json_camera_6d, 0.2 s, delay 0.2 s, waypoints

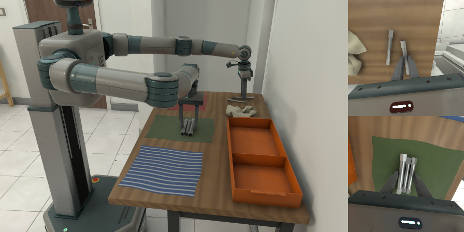R 68 45 1257, 0 89 45, -98 -8 16, 55. L 407 -112 1575, 9 90 43, 4 -44 90, 15. Base. Camera 625, -1 -89 -45
{"right": {"position": [0.068, 0.045, 1.257], "rotation": [-0.174, 0.447, -0.877, -0.985, -0.077, 0.156], "gripper": 0.055}, "left": {"position": [0.407, -0.112, 1.575], "rotation": [-0.995, 0.064, 0.080, 0.044, -0.440, 0.897], "gripper": 0.015}, "base": [0.000, 0.000, 0.000]}

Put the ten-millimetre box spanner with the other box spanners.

{"right": {"position": [0.068, 0.045, 1.257], "rotation": [-0.164, 0.442, -0.882, -0.987, -0.073, 0.146], "gripper": 0.065}, "left": {"position": [0.406, -0.156, 1.552], "rotation": [-0.994, 0.068, 0.082, 0.043, -0.443, 0.895], "gripper": 0.000}, "base": [0.000, 0.000, 0.000]}
